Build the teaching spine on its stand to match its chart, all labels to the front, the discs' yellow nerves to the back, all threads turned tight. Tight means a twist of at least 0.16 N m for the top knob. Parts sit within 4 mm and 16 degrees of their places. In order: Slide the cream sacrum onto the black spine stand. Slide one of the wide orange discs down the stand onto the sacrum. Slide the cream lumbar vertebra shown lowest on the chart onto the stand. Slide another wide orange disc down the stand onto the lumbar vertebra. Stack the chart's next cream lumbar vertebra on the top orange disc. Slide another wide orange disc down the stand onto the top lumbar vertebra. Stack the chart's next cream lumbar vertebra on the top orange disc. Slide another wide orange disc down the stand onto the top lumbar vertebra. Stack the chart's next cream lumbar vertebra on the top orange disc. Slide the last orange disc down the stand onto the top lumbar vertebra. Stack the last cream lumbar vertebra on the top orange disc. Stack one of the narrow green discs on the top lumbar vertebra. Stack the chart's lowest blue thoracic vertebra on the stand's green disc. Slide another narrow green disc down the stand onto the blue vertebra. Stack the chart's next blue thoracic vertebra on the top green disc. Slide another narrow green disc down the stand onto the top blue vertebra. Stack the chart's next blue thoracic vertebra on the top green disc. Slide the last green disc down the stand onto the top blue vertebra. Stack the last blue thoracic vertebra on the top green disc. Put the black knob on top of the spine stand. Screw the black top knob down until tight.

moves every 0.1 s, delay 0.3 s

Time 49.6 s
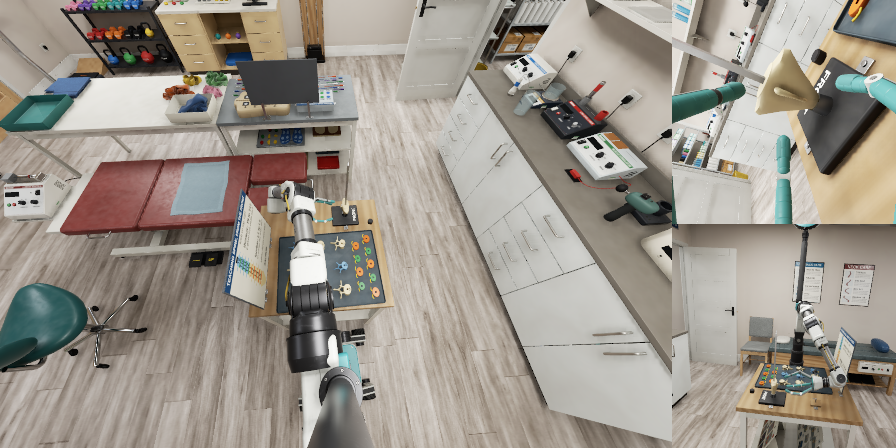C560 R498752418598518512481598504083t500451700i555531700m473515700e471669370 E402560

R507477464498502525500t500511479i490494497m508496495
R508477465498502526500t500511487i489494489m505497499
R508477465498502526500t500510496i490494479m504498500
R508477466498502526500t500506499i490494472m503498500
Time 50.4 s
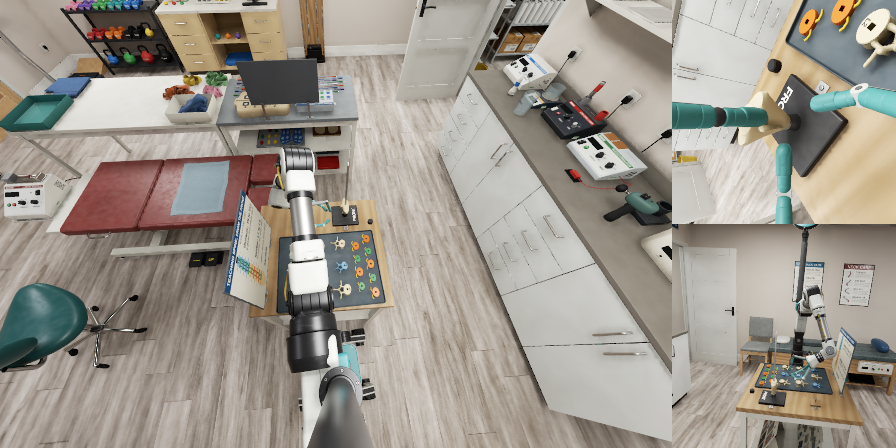C560 R499744401578561511439579501036t500479668i528516677m482511667e477620364 E402560

R509481468498501524500i499500500e563465468
R509483470498501523500i498499500
R507486475498501519500
R506489481498501514500
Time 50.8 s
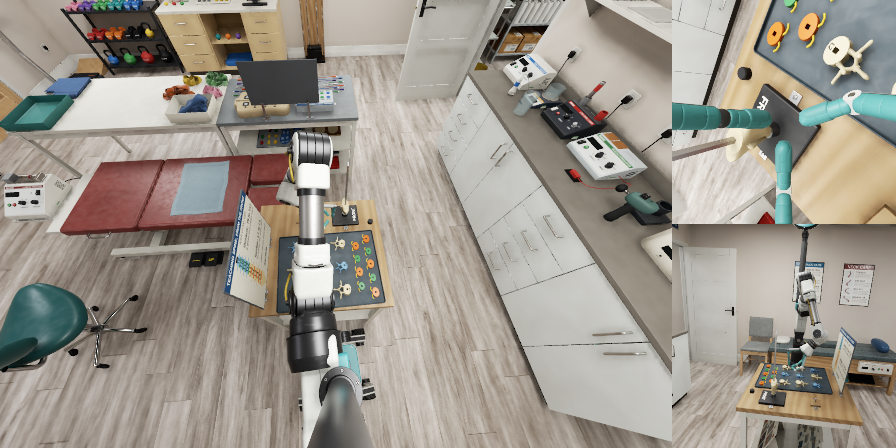C560 R501738390559581509419559500026t500482668i518510668m484509667e491600354 E402560

R503493488499500509500
hold
R500498497
hold
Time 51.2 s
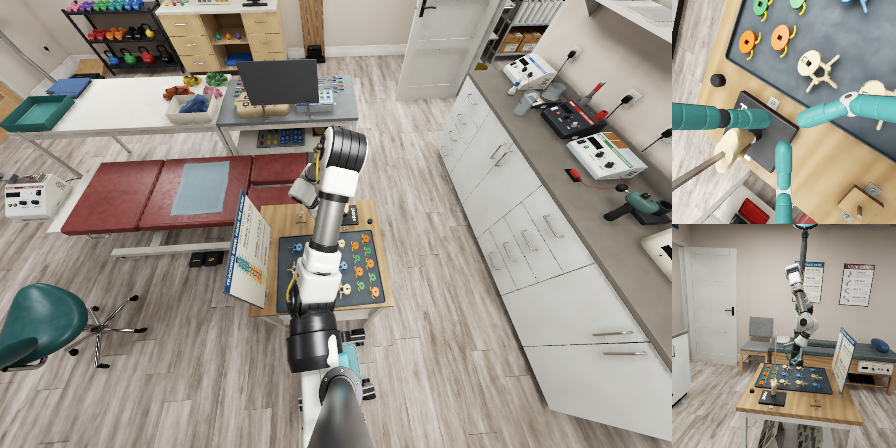C560 R501734382539592507408539499024t500482668i516510667m484509667e510592344 E402560

hold
hold
hold
R499499499
